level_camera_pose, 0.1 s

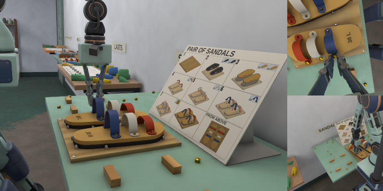R -151 212 792, 0 100 0, -91 0 -42, 12. Base. Camera 283, 1 23 97, 100 -5 0
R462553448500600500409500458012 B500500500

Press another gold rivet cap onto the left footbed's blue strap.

R463554448500600500409500458000
